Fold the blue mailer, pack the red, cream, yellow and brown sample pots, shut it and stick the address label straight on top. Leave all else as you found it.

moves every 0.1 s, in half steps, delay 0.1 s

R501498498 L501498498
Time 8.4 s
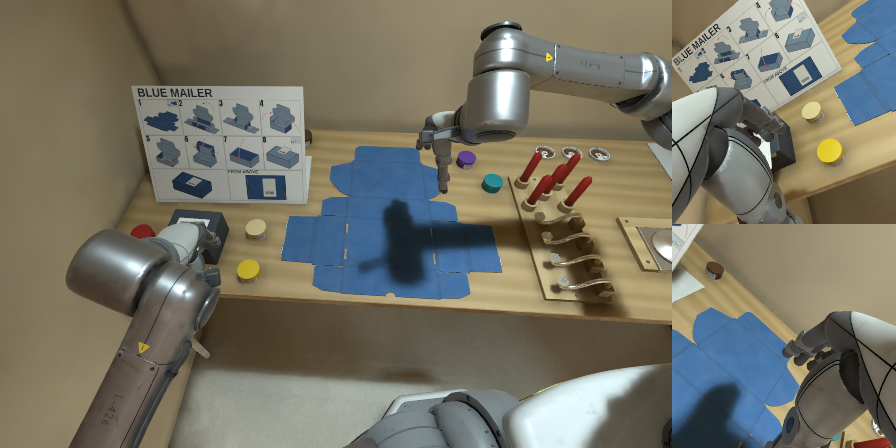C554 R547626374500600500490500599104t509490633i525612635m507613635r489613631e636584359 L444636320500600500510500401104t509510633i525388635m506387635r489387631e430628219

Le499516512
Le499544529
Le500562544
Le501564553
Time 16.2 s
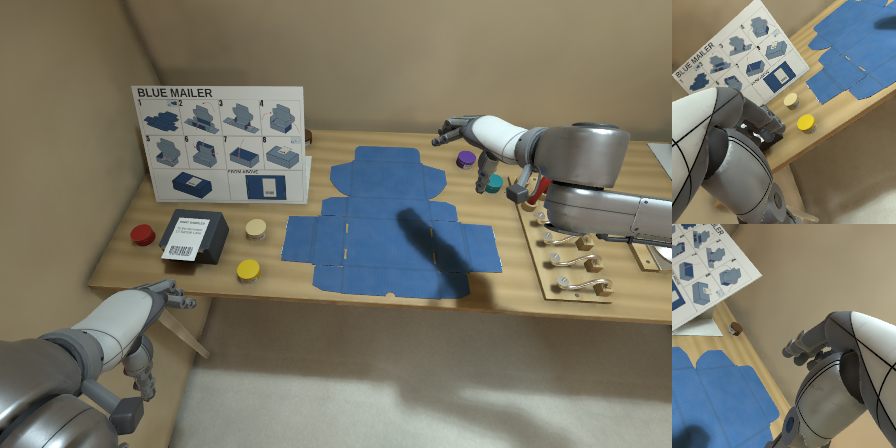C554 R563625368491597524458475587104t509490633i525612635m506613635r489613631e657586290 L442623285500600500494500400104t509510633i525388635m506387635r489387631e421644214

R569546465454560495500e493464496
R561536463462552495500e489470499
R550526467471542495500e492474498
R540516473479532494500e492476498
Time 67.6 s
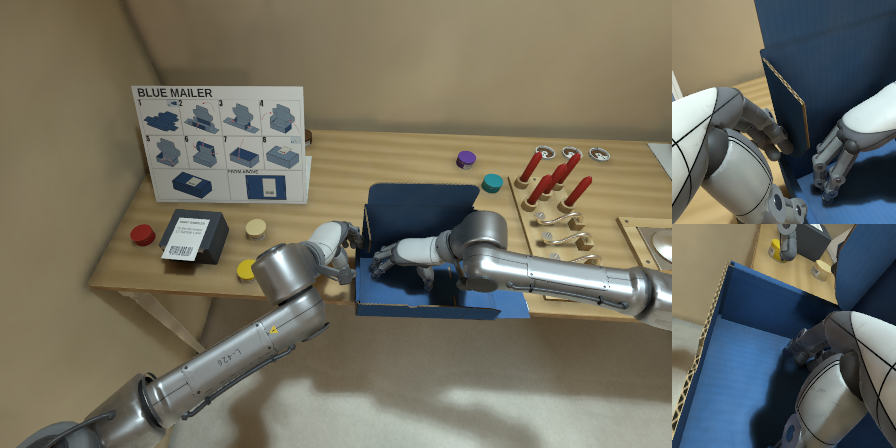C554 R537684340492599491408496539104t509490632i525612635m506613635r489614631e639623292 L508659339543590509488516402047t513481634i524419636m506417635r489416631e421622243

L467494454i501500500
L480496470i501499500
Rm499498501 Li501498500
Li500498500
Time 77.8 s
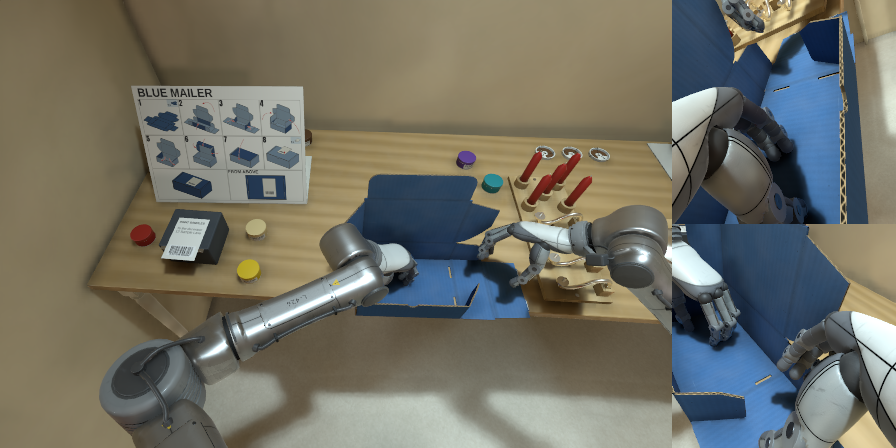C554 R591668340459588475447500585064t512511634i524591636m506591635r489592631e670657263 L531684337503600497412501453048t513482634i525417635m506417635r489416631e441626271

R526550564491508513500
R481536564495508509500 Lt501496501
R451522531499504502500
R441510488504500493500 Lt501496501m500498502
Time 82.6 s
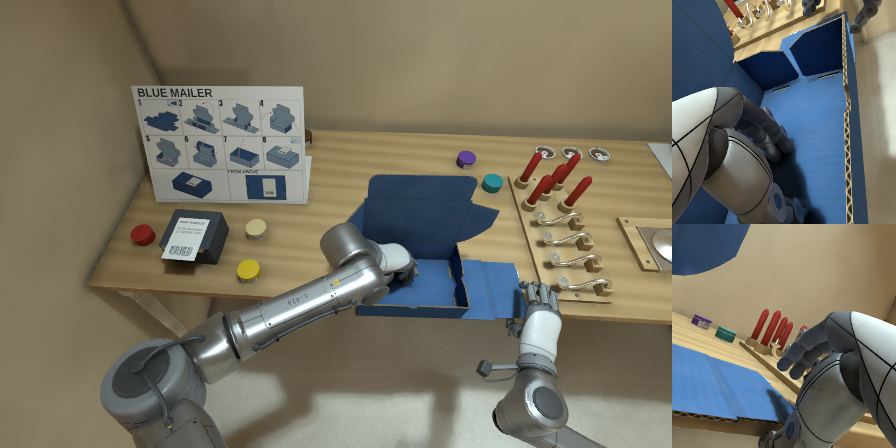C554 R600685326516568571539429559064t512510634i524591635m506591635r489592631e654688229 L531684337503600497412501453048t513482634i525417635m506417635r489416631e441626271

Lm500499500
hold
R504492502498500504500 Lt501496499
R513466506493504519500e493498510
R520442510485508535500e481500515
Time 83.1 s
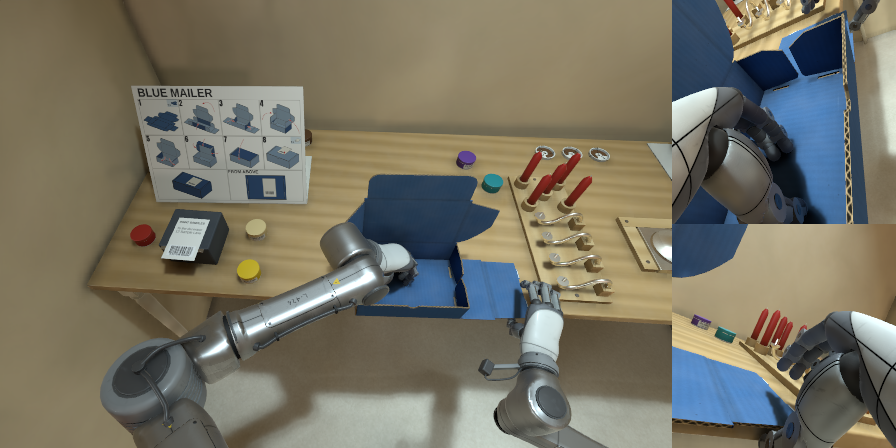C554 R602681327510572568547436561066t512509634i524591635m506591635r489592631e654688230 L531684337503600497412501453048t513482634i525417635m506417635r489416631e442626271

R516438513480504544500t500501500e475500519
R504448513480498544500e475498519
R483458512487496538500t500503500e469500518 Lt501496501
R461468507498496530500t501504500e461504514
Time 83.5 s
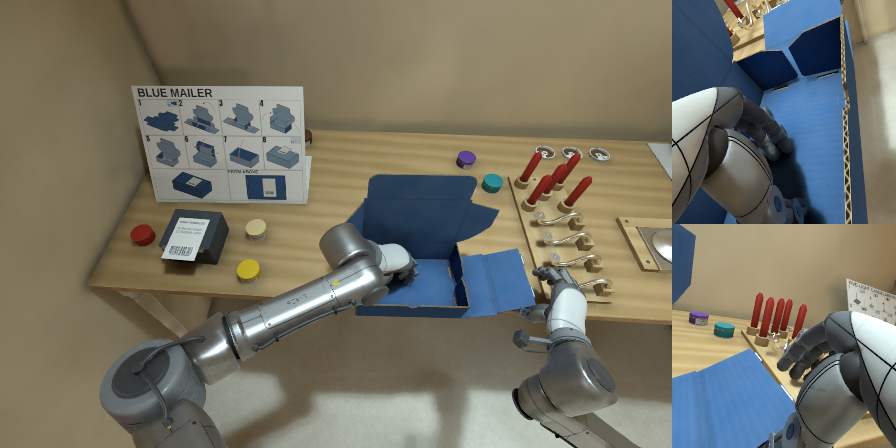C554 R600671329488580559561459568066t512509634i524591635m506591635r489592631e648688233 L531684337503600497412501453048t513481633i525417635m506416635r489416631e441626271

R441480502510496516500e461506507 Lm500500502
R430490501520492505500t500503501e473506500
R435496505521476502500e512500495
R446502509521460502500e552492495 Lm501500501
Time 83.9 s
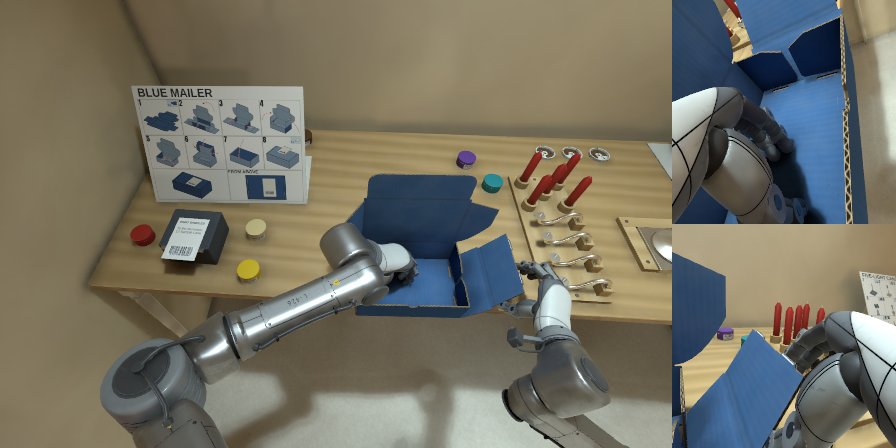C554 R585668330473571565555455571063t512512634i524591635m506591635r489592631e644689234 L531684337503600497412501453048t513481634i525417635m506417635r489416631e442626271

R454502511520450501500e572484496
R457502510517448502500e575476502
R460502509513446500500t500499499e576466514
R462502508510444498500e577456525
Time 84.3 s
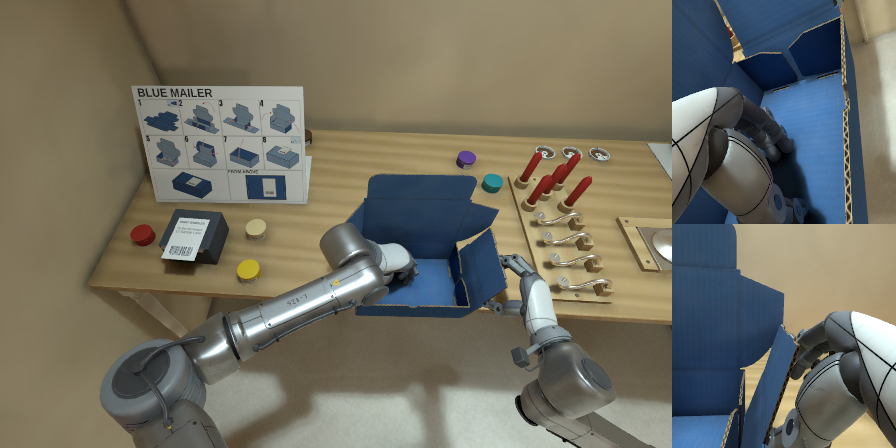C554 R576667332452564560529447580061t512514634i524591635m506591635r489592631e659683235 L531684337503600497412501453048t513482634i525417635m506417635r489416631e441626271

R467504508504444496500t500497499e577442539
R471504508503446490500e575428551
R477502506503448486500t500499500i501500500e572414561
R477500502503448481500
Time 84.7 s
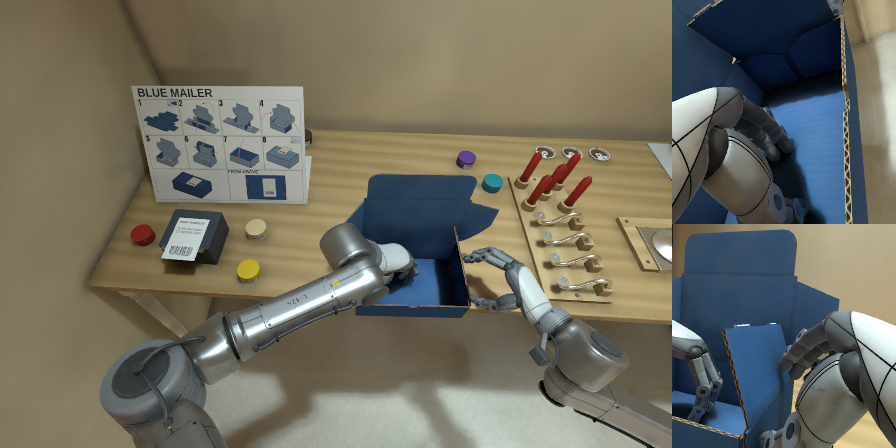C554 R569668332436568536487444582065t512511633i524592635m506591635r489592631e675669246 L531684337503600497412501453048t513482634i525417635m506418635r489416631e441626271

R478500500502448479500
R477502497502450474500t500500501i502498501 Lt501495500m501499501
R477504497502454470500i500499500 Lt501494500
R477504497499460466500
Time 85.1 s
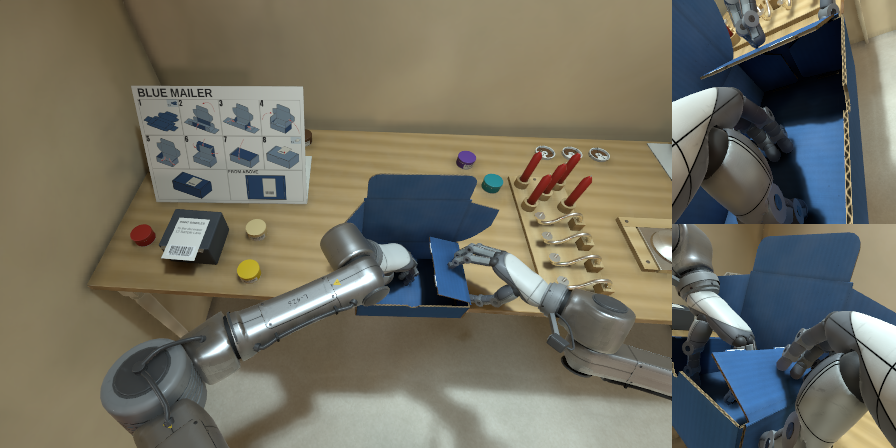C554 R565668331440578518453447571065t512511634i526591636m506592635r489592631e684643263 L531684337503600497412501453048t513482634i525417635m507418635r489416631e441626271

R479508498495472457500
R478510500491484451500 Lm501498501
R479512503489492445500m501498501e426318586
R483514503488498445500e400320575 Le499514493
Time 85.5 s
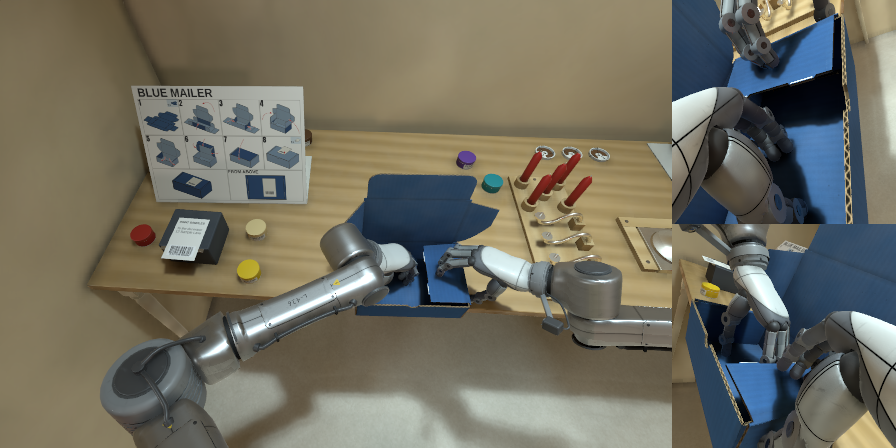C554 R562671330468594507429471564066t512509634i525591635m507591635r489592631e676607282 L531684337503600497412501453048t513482634i525417635m507417635r489416631e441626271

R487516504487504446500e376332559
R490516506487508451500t501503500r500499501e372360541 Lm500499501
R496510504492506467500m499501499e413420521
Rt501504499e462472508
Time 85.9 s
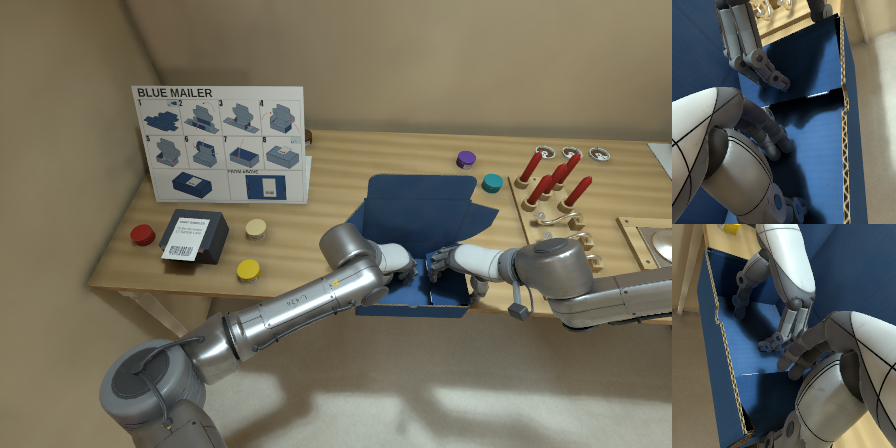C554 R561673331500600499426500568066t512509634i525591635m507591635r489592631e654580290 L531684337503600497412501453048t513481634i525417635m507416635r489416631e441626271

Rr499499501
Rt501505499
R499502502t501504500r498498500
hold
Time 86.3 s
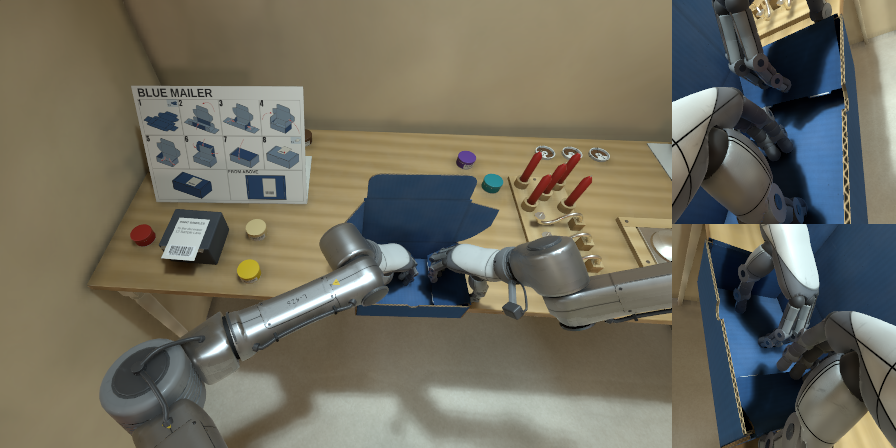C554 R562673331500600500426500568065t512510633i525591635m506591635r489592632e654579290 L531684337503600497412501453048t513481634i525417635m507417635r489416631e441626271

R499504502496500496500
R496512500488494485500r499498500
R494520499480488474500t501505500r499498500 Lt501496500
R495520502479488471500
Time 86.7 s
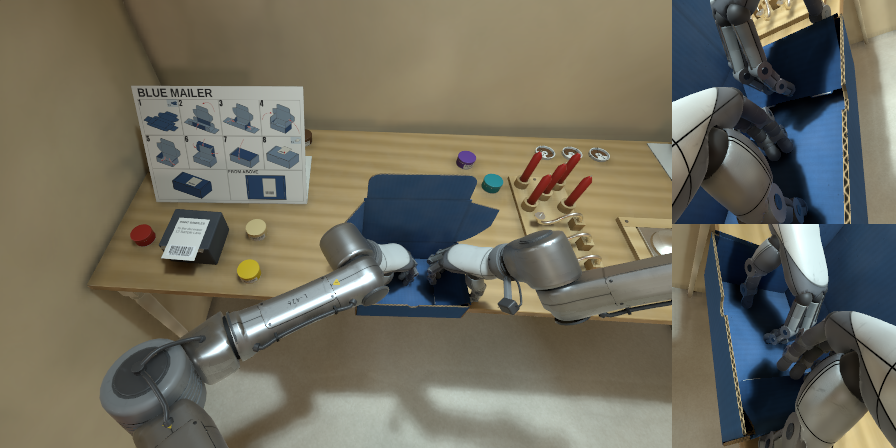C554 R561676330511599491424514563064t512511634i525591635m506591635r488592631e640568291 L531684337503600497412501453048t513481634i525417635m507417635r489416631e441626271

R497512505484492474500e349428484
R497510505488496478500t501504501r500498500e404476490
R502508505494512486500e456500498
R505506507501532494500e494508504
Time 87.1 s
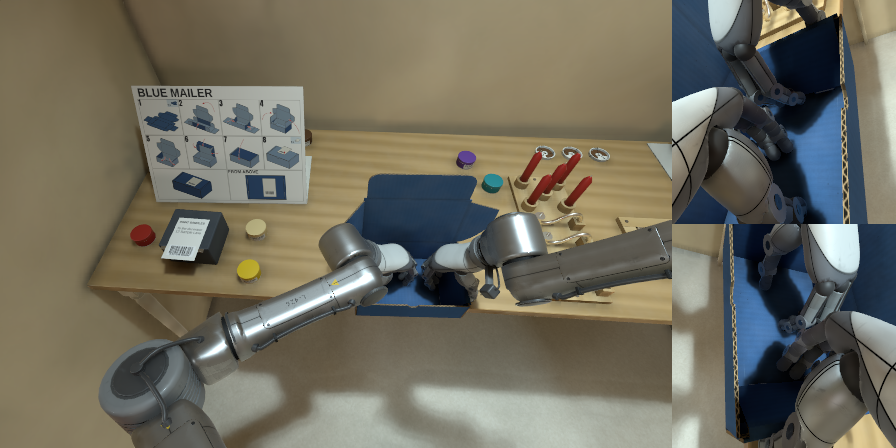C554 R562678331524595482429530563067t512508634i525591635m506591635r488591631e619559289 L531684337503600497412501453048t513481634i525417635m507417635r489416631e441626271

R508504511507542499500e529518508 Lm500500501
R508502511511544501500t501508500e549534514
R510498512512546499500
R511500510508546497500t502511500
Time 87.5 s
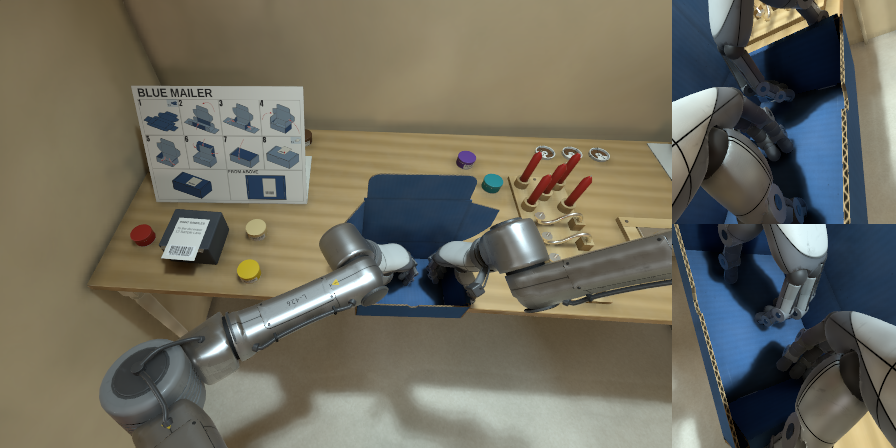C554 R563677333518597482450524583070t511505634i525591635m507592635r494598631e627563290 L531684337503600497412501453048t513481634i525417635m507417635r489416631e441626271

R509510509499532493500t502513500r493491500
R504518506491518491500t502514501r492490500
R500518504491510491500t502515501r493490501
R501516503t503517501
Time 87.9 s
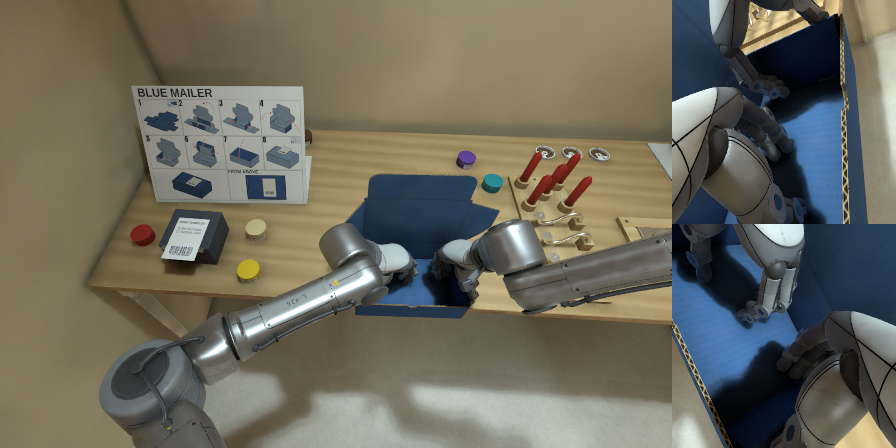C554 R564678334519596478455528585073t511503633i525591635m507591635r492594630e625564291 L531684337503600497411502454048t513481634i525417635m507417636r489416631e441626271

Rt503520501r493490501 Lm500501500
Rt504522500r494490501
Rt504523500r494490501
Rt504525500r495490501
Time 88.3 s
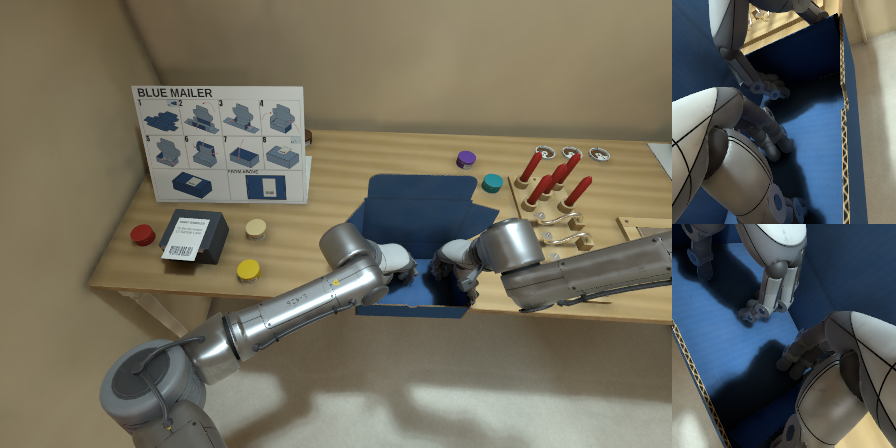C554 R564678334519596478455528585071t511504633i525591635m506591635r490593631e625564291 L531684337503600497411501454048t513481634i525417635m507417635r489416631e442626271

R502512501497508496500t504525500 Lt500497500
R501502498499490502500t504526500
R500490496503472508500t504527500e524492496 Lt500497501
R500476496503462513500 Lm499501501
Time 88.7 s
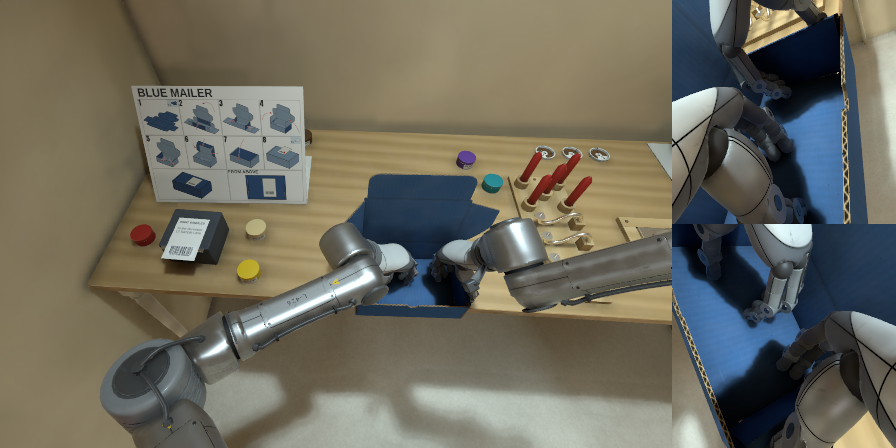C554 R564677333518597481444526579060t513516634i525591635m506591635r485591632e628564290 L531684337503600497412501453048t513482634i525417635m507417635r489416631e442626271

R498460495503462513500r498491499
R496442496501476507500t502509499r500496499
R496432496500494504500t501504499r501500500e498444477
R497444501502516510500t500501499r502504500e517466484 Lt501495500
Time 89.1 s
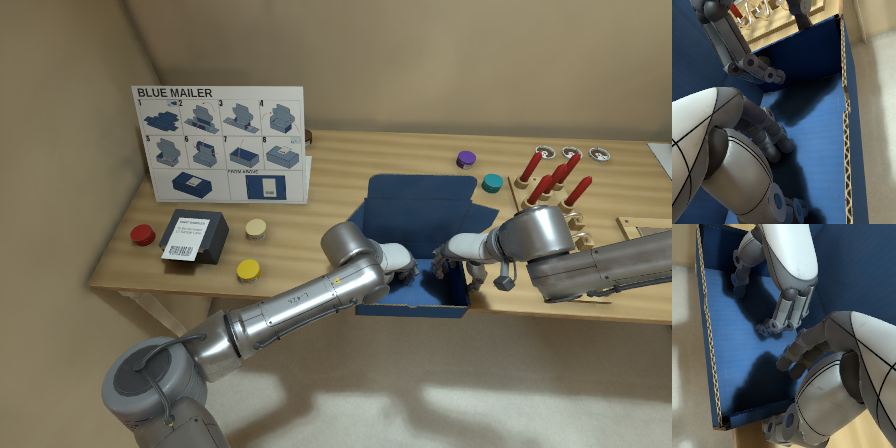C554 R564664333514598486430520568047t515528634i525591635m506591635r485584631e632555287 L531684337503600497411501454048t513481635i525417635m506417636r489416631e442626271

R503468504504534515500t498490500r503507500 Lm500499500
R509488504504542518500t498485500r503507500
R511498505505544521500t498486500
R508502506505546521500
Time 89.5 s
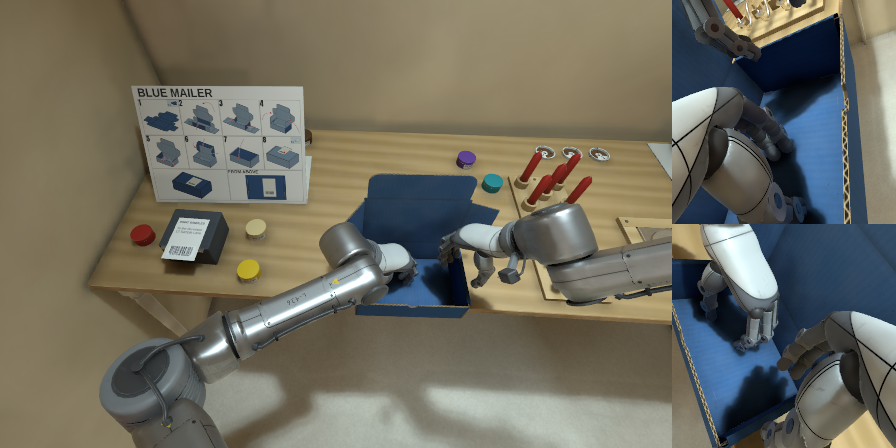C554 R564662334498599487449510585061t513514634i525591635m506591635r488591631e646561287 L531684337503600497411501453048t513481634i525417635m506417635r489416631e441626271

R506502505507546521500
R504504504507546521500 Lt501497500
R504506504507546521500e533562505
R504514504506540519500
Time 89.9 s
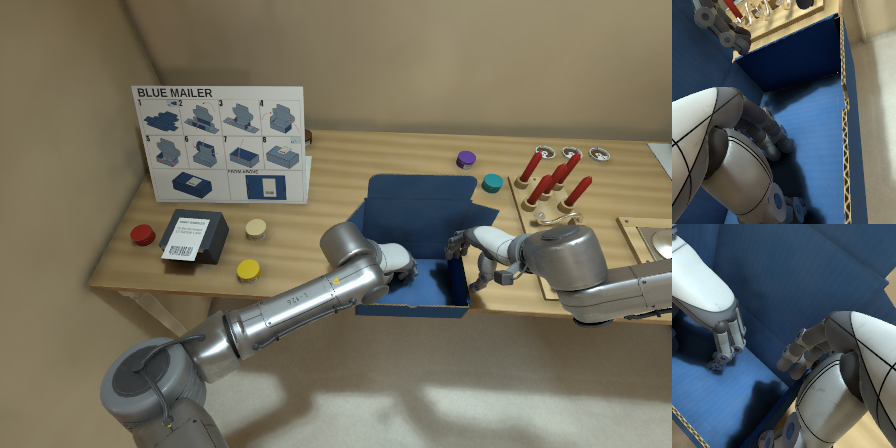C554 R565662335478598498484499599064t512511634i525591635m506591635r488591631e657574288 L531684337503600497412501453048t513481634i525417635m506417635r489416631e441626271

R504520502504532513500
R502524501503518508500
R500524500
R502526501 Lt500497500
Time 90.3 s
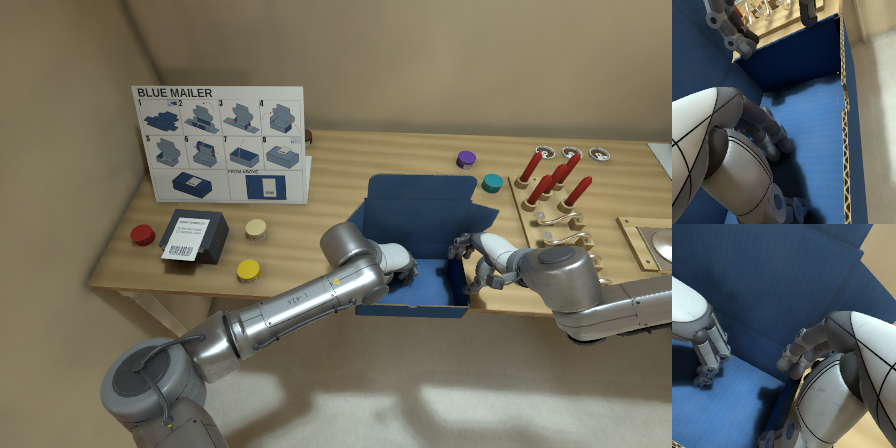C554 R565665336473596502495497600064t512511633i525591635m506591635r488591631e659582289 L531684337503600497411501453048t513481634i525417635m506417635r489416631e442626271

R502534501t500500501 Lm500501501
hold
Lt500498500
R503532499
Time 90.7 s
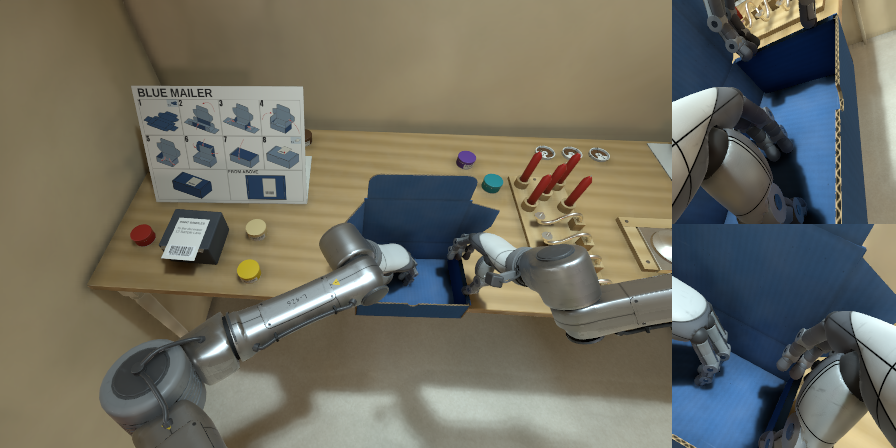C554 R565666336474596499495499600064t512511633i525591635m506591635r488591631e658582289 L531684337503600497411501454048t513481634i525417635m506417635r489416631e442626271

Lm501501501
R504528500t500502501i500498500m500498500r500498500 L499522497
R508508497t501505500i500495500m500495500r500495500e505508498 L505510498497502496500
R520486496505500503500i500495500e523492489 L513498497497504496500
R555474512505492516500t501505500i500495500m500495500r500495500e577506467 L527492500497508496500
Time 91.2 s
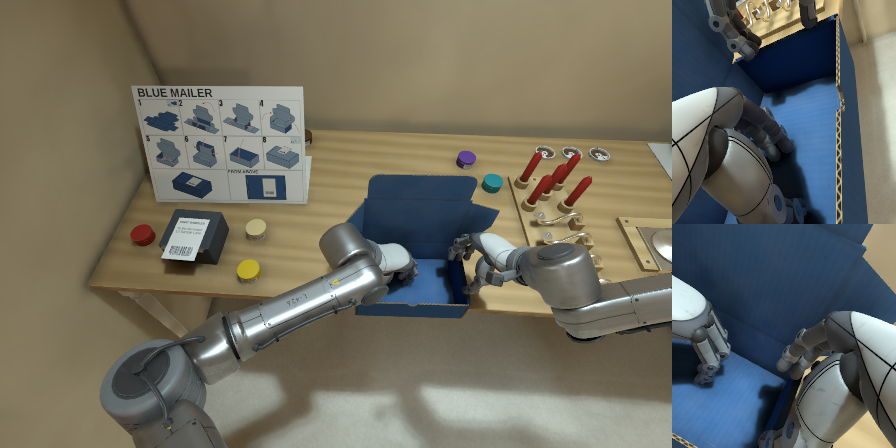C554 R565665335474597499495499600059t512513634i525588635m507589635r488588632e660580288 L532684337504600496411501454048t513482634i525417635m507419635r489416631e442626272

R592468526503484529500t501504500i500496500m500495500r500496500e620520444 L540488500496512496500t500498500m500499500
R611480538500482536500t500506500m500499500e623530434 L551488501496514496500t500501500m500498500
R603490549497482537500t501517498i499491499m500496500 L552492504496514496500
R567502572494484530500t502526495i499485498m500493499 L544502506495514497500t500502500
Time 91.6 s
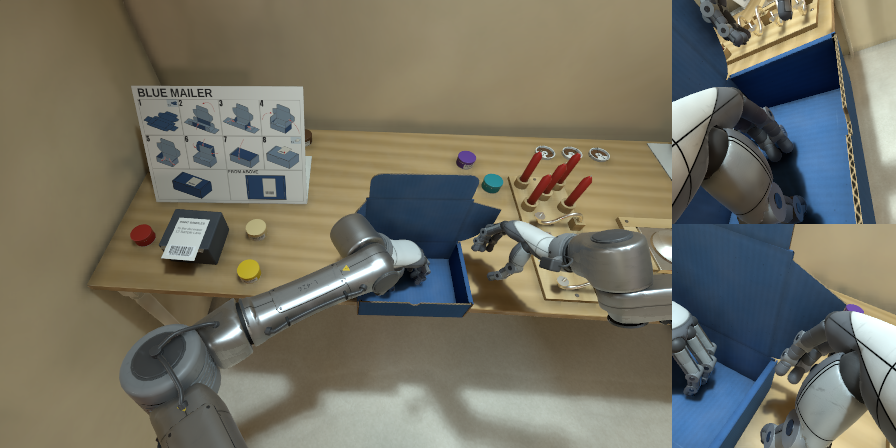C554 R583660342455589496485497599048t514520634i525583635m507584635r488584632e683584276 L541682338506600493407503462046t514480634i525417635m507417636r489416631e449626277

R525508584492490521500t499496500i500502500m500499500 L537506507496512498500
R477500560494496513500t498487502 L521518504
R449492521497498505500 L507524499e513512505
R460492478 L500522496500500500500m499499500e508508502
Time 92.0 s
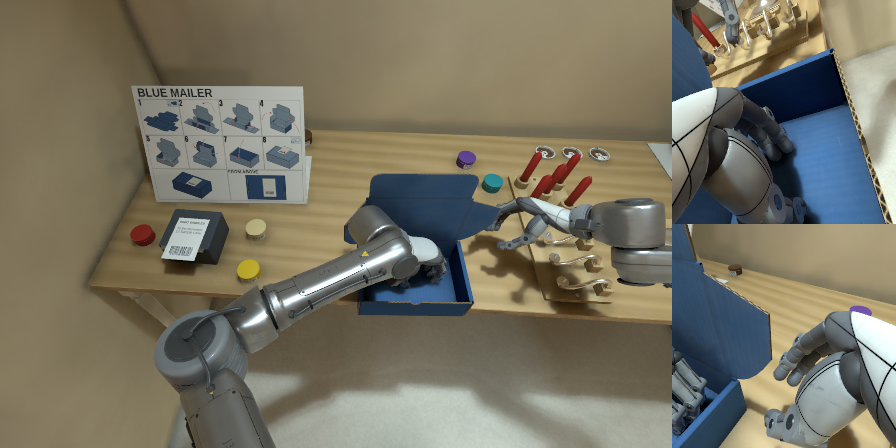C554 R583660356444582487478500597046t514521634i525582635m507583635r488583632e675582281 L547684340506599490405503469048t513482634i525417635m507418635r489416631e454627281

R482498451500502500500
R490504439500506500500
R482504437503508499500e530542484
R465506444513514493500i500497500 L497522496t500498501m500497501
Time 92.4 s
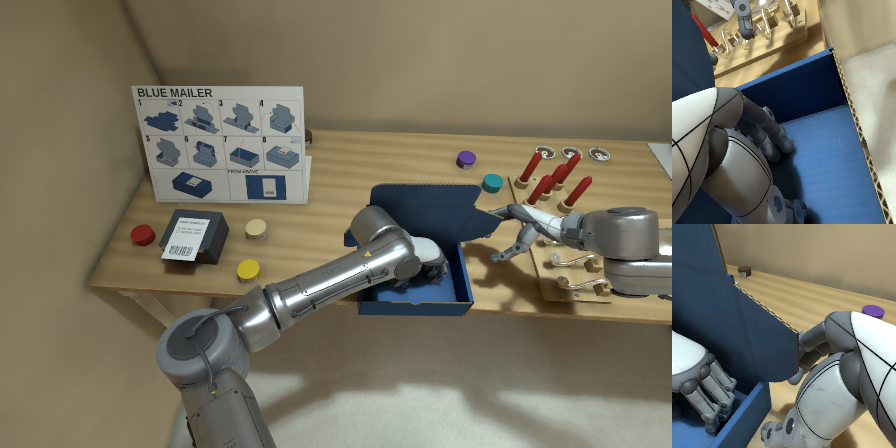C554 R580660346444582489481500598050t513519634i524587635m507583635r488583632e682589278 L548684340505599490405502469049t513483634i525417635m506419635r489416631e455627282

R448504456521518486500i501494500 Lt500497501
R441496479522516482500i501492500
R445492494519512480500 Lt501497500m500496501
R476494481511506488500i501494500 Lt501496500
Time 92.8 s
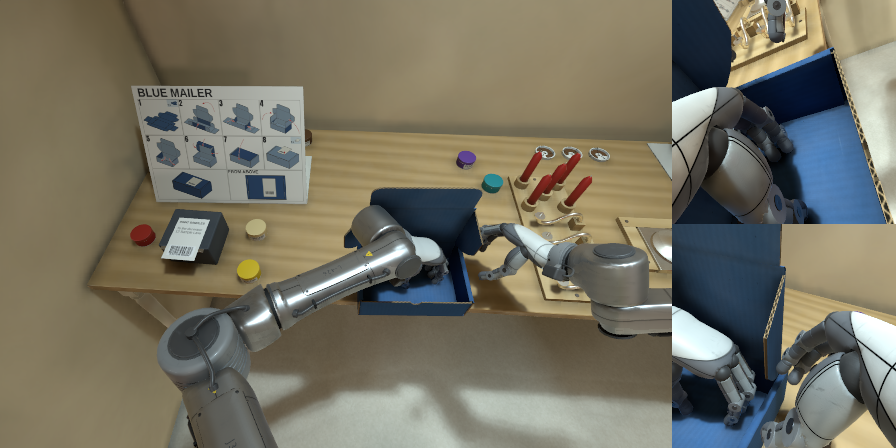C554 R570660340455589510494486599047t513519634i524581635m507583635r488583632e676597282 L548684340505599490405501469049t513483634i525417635m507418635r489416631e455627282

R511494461503500495500e515488492
R530494450i501499500e535488480 Lm499497502
R531494453i501501500e534494477
R519498471i501502500e521492486
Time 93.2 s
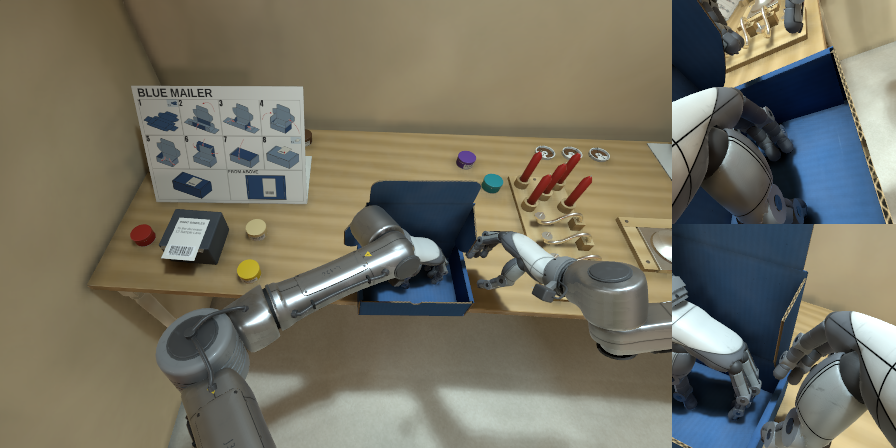C554 R573659331456589512495484599046t513519634i525579635m507583635r488583632e681596279 L548684340505599490405502469048t513482634i525417635m507418635r489416631e455627282

R505500489i500503500e504496496 Lm499496502
Ri499503500e500500500
hold
Lt501496501
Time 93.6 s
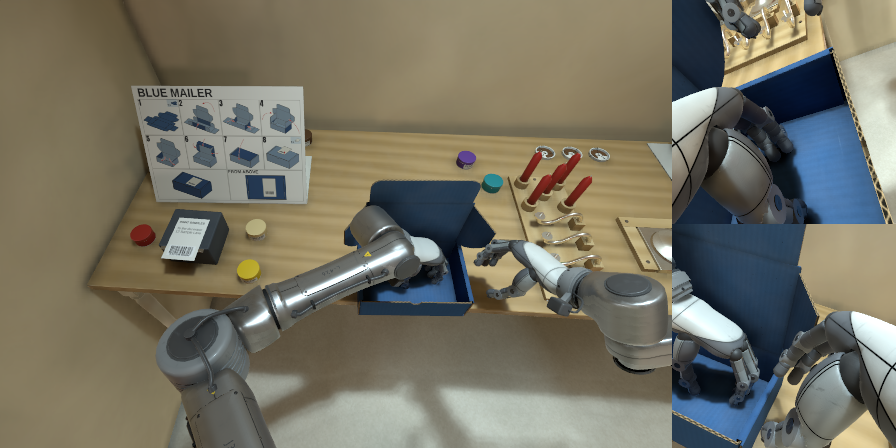C554 R575658329457589511494485599048t513519634i525582635m507583635r488583632e682595278 L548684340505599490405502469048t513482634i525417635m506418635r489416631e454627282

R504500500 L497518496
R521494499 L495502497501500498500m500495502
R538488497 L489486499505500498500
R546482494501498498500e532476471 L470484503520498501500
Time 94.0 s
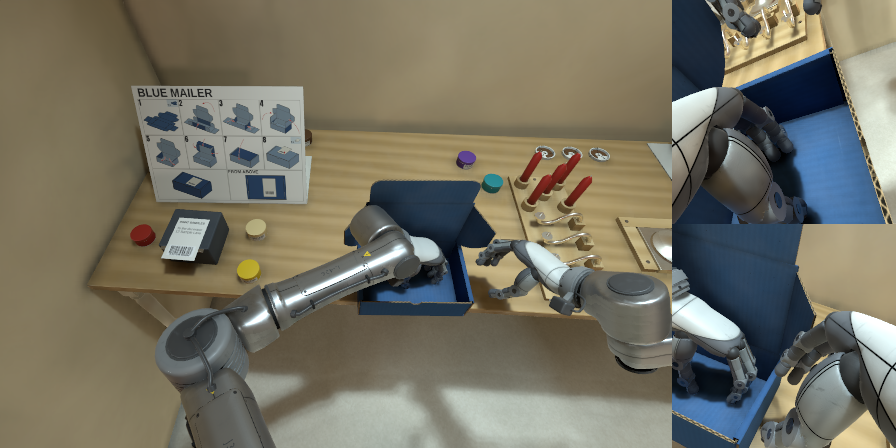C554 R578658329457589511494485599048t513519634i525583635m507583635r488583632e685594275 L547683340505599491405502469047t514479635i525417635m506415636r489416631e453626281

R547478492502498496500e532466471 L448490505534496504500t500502499m500501499
R541476494499494493500e524462474 L438498507542496505500t500503499m500503498
R539474502499492488500e515456479 L442502513539496506500m500503498
R538474505501490485500e509448482 L463504533525498504500
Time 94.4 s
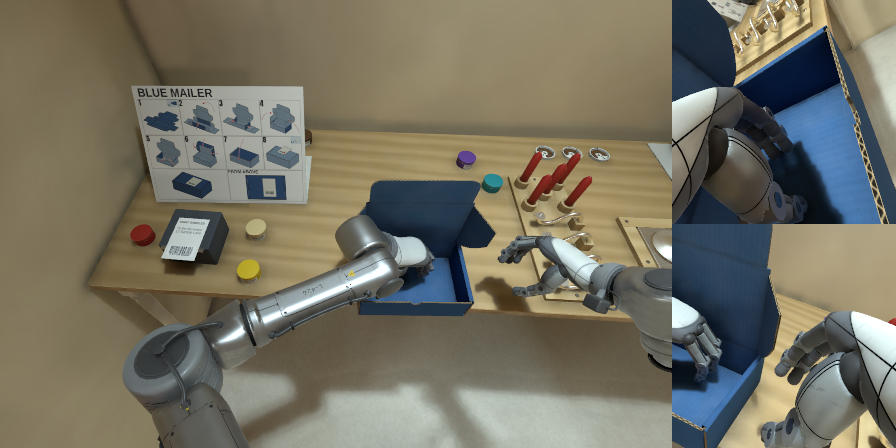C554 R588653328460591510490485598048t513519634i525583635m507583635r488583632e691585269 L536682343502599516406507468048t514480634i525417635m506416635r489416631e442627271

R535472506499490484500 L484502555513498502500m500501500
R535472506498488481500 L498500566
R532468507501486480500 L500498567
R530466506501486480500 L501498565
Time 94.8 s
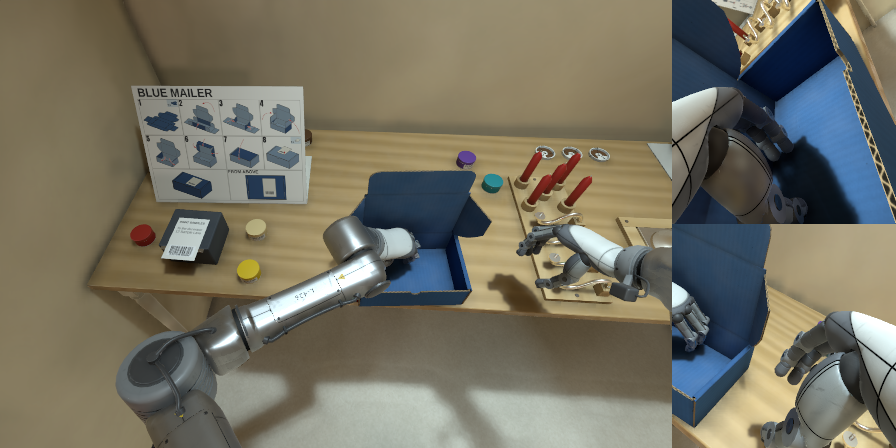C554 R596648330471595507480487597048t513519634i525583635m507583635r488583632e692573265 L533682355501597524406509468048t513481634i525417635m506417635r489416631e447626276

R530468506499488479500 L501498561
R529468505499488479500 L501496552
R527470505501488480500 L501496538
R517480502502492487500 L502498519
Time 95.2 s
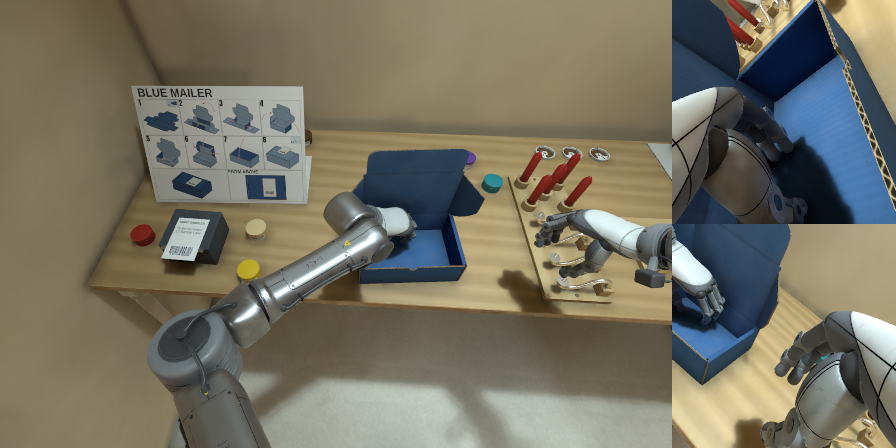C554 R603640332486599505468491594048t513519634i525583635m507583635r488583632e690561261 L533682369501597524406508468048t513481634i525417635m506417635r489416631e454625282

L500498504502500501500
hold
hold
hold
hold
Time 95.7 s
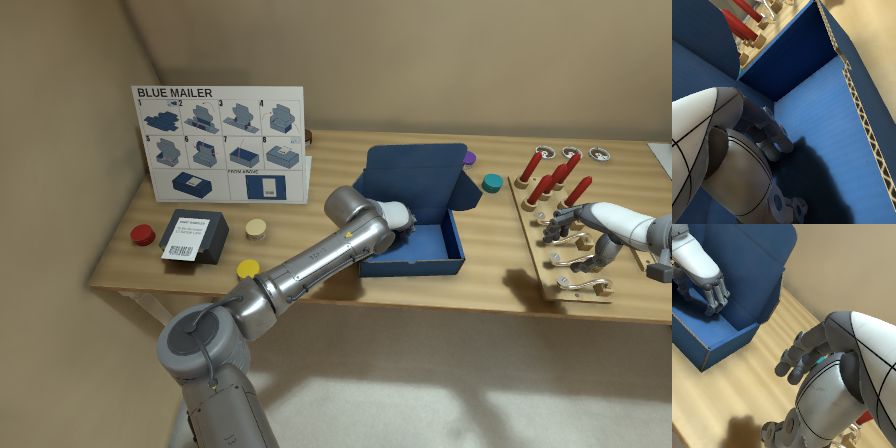C554 R604640332488599505466491594048t513519634i525583635m507583635r488583632e690559261 L533682370500597525406508468048t513481634i525417635m506417635r489416631e455625282

R500498496 L499498497
hold
R500498496
hold
hold
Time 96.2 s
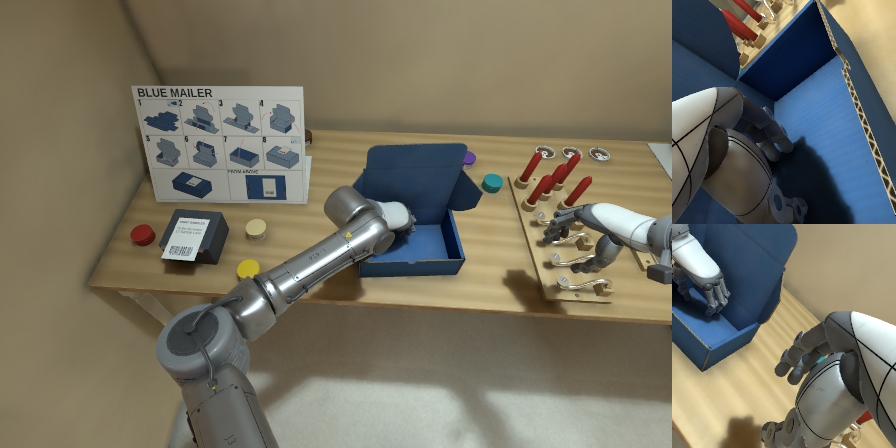C554 R604639332488599505466491594048t513519634i525583635m507583635r488583632e690559261 L533682370500597525406508468048t513481634i525417635m506417635r489416631e455625282

hold
L501456480493478492500
L498418463488458485500
L492412458484450483500
L484430461482446482500
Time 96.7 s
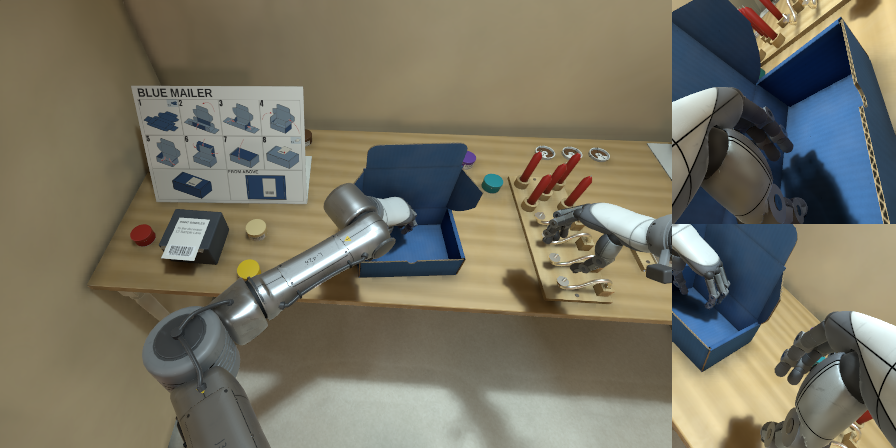C554 R604639331488599505466491594048t513519634i525583635m507583635r488583632e690559261 L532669364504598517418513445048t513481634i525417635m506417635r489416631e448623278

L471454468481444479500
L463474472481444479500
L457484474481444479500
L454488475482444482500
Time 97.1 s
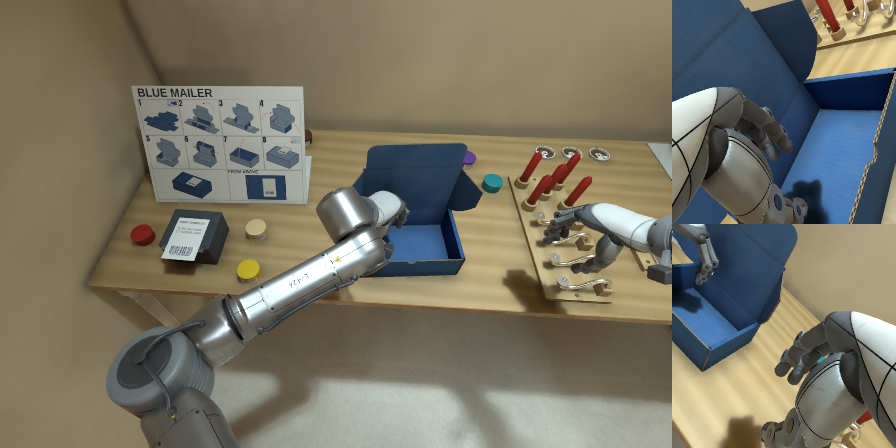C554 R604639332488599505466491594048t513519634i525583635m507583635r488583632e690559261 L525662357514599507451513414048t513481634i525417635m506417635r489416631e441625271

L454490475482444482500
L455494478482448482500e479508474
L465512489487460487500e488512483
L479530501493476492500
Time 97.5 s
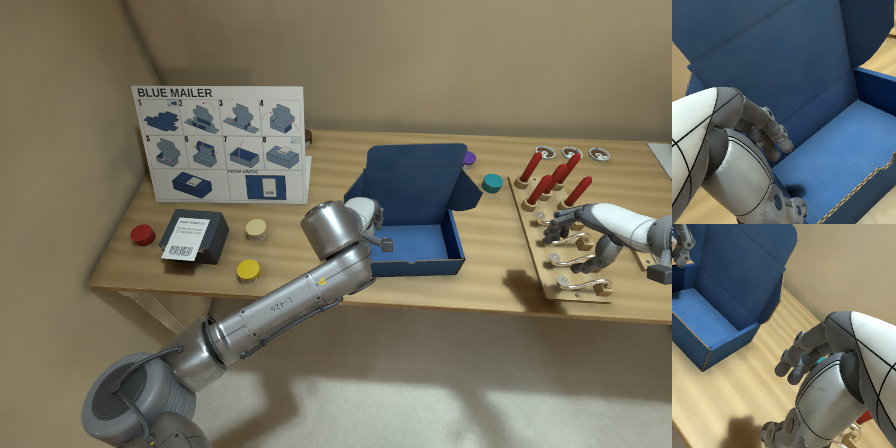C554 R604639332488599505466491594048t513519634i525583635m507583635r488583632e690560261 L516661353525597503487506401048t513481634i525417635m506417635r489416631e436627265

L492532503496488498500
L498526499
L501522498
L501530498
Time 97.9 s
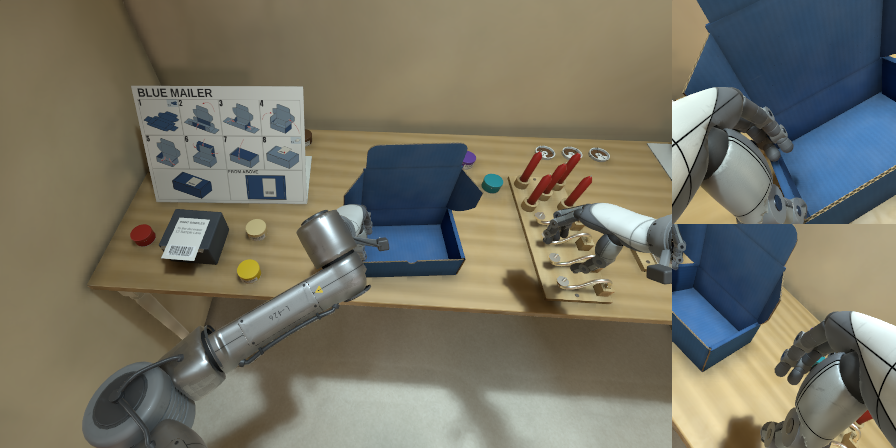C554 R604639331488599505466491594048t513519634i525583635m507583635r488583632e690559261 L515665354526597503493505400048t513481634i525417635m506417635r489416631e437630264

R499502502 Lt500501501
L500530500
hold
hold
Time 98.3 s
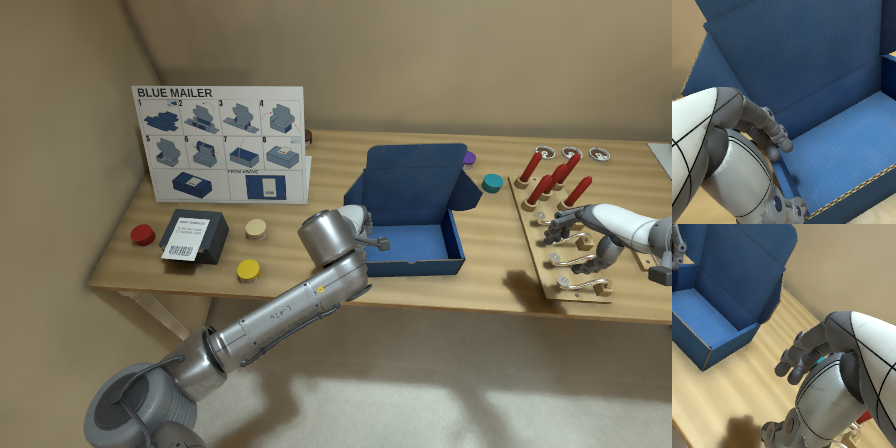C554 R604639331488599505466491594048t513519634i525583635m507583635r488583632e690560261 L515665354525597502493504400047t513481633i525417635m506417635r489416631e438630265

L496496491t499504502i500497501m500496501r500497500
L487464482502502501500t499508502i500493501m500492501r500494500
L459444470504512506500t498512500i500491500m500490500r500491500
R501494494500500500500 L425446458504520513500t499507499m500493500
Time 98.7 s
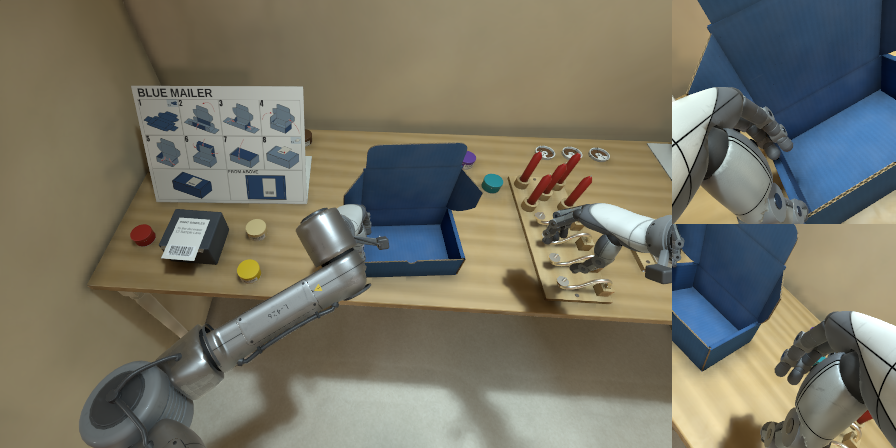C554 R604640332488599505466491594048t513519634i525583635m507583635r488583632e690560261 L513661352524597501491504400058t512487635i525413636m506412636r489412631e433625262

L402464473503522517500t500503499m500497500
L390482501501520516500
L392496533500516513500t500499500
L399504554501514512500
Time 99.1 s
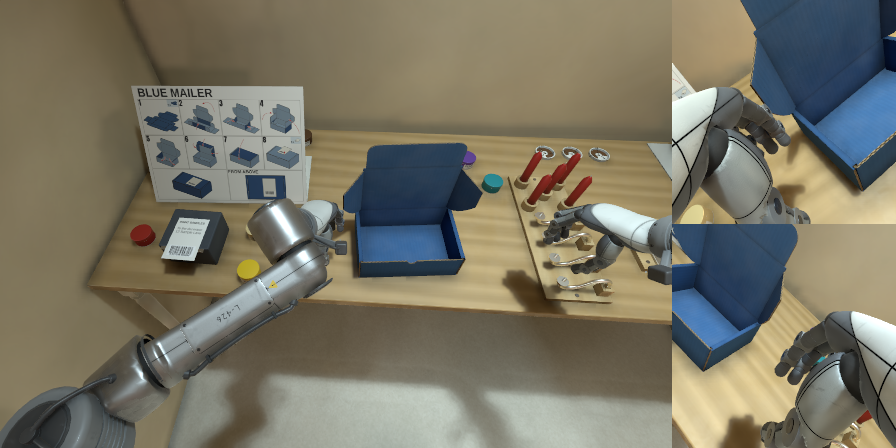C554 R604639332488599505466491594048t513519634i525583635m507583635r488583632e690559261 L488656351512599500474503403068t512491634i525408635m506407636r489407631e425612253

L402506561502512510500e507482517
L404506561502510510500
L404506561502508510500
L404508561502508510500
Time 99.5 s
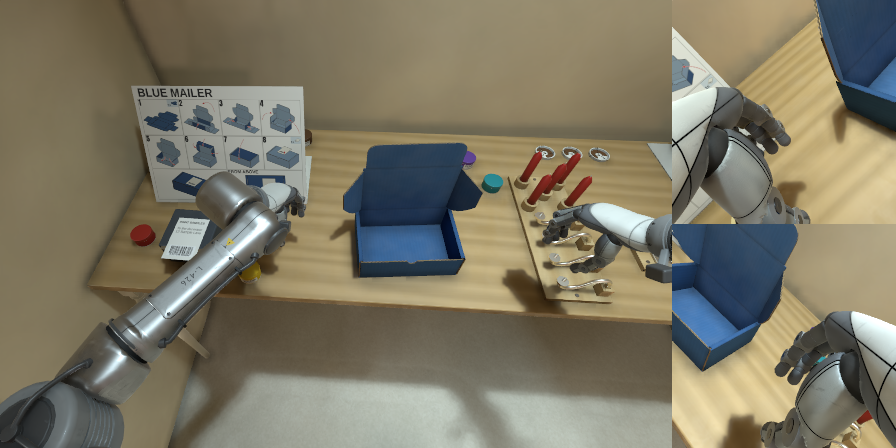C554 R604640332488599505466491594048t513519634i525583635m507583635r488583632e690559261 L466658365506600499466501406067t512491634i525408635m506407636r489407631e427610257

L404508561502508510500
L411506556503508508500
L447502534502506505500
R502498496
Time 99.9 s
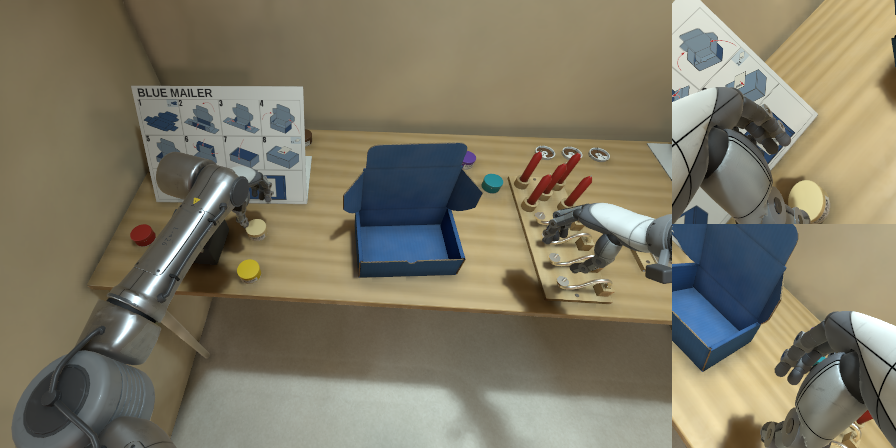C554 R604640332488599505466491594048t513519634i525583635m507583635r488583632e690559261 L448660376502600500460500408067t512491634i525408635m506407636r489407631e433611266

hold
L502496496
L501504498
L503534499
